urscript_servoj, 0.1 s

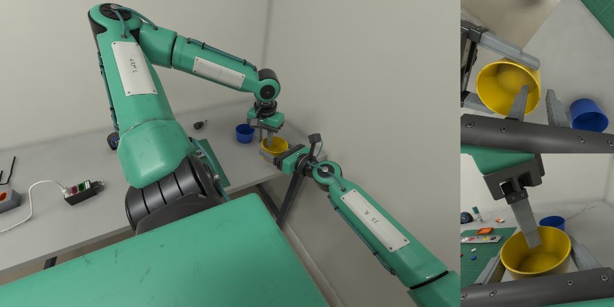R joints 68 -19 -88 69 -57 18 -58, 413 469 116, -21 96 -17, 98 21 1, 88. L joints 18 114 -27 126 102 -64 55, 397 498 126, 12 -1 -99, -50 86 -7, 28. Torso joints 559. Camera 86 80 535, 28 67 -68, 92 -39 0
servoj([1.1847, -0.3259, -1.5415, 1.1970, -0.9954, 0.3208, -1.0049]) # right
rq_move(52) # right
servoj([0.3085, 1.9963, -0.4773, 2.1942, 1.7784, -1.1136, 0.9600]) # left
rq_move(189) # left
set_torso([0.559])

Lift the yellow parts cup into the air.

servoj([1.1853, -0.3252, -1.5418, 1.1983, -0.9954, 0.3199, -1.0041]) # right
rq_move(74) # right
servoj([0.3374, 2.0188, -0.4613, 2.1842, 1.8253, -1.1462, 0.9339]) # left
